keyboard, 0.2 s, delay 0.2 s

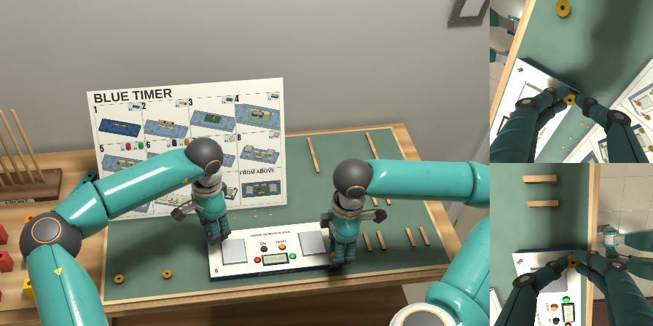R 199 933 587, 1 100 -2, 14 -3 -99, 8, tips 0 -13 146, 12 11 146, -12 13 146. L -66 934 637, 2 100 -3, -57 3 82, 8, tips 0 13 145, 12 -11 146, -12 -13 146. Base. Camera 985, 1 74 67, 100 -1 0

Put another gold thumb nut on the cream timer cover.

R> d1 f1 s1 e25 x8 L> d1 w1 e24 x8
